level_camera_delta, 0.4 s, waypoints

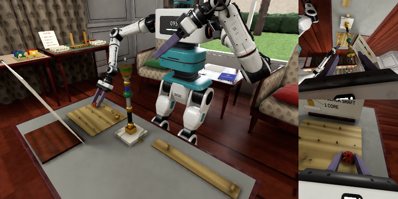R -384 585 1021, -44 77 -47, -73 0 69, 50. L 43 153 671, -67 69 28, -38 0 -92, 80. Camera 604, -1 48 88, 100 1 0

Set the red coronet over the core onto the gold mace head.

R509434490500498500490 L500500500
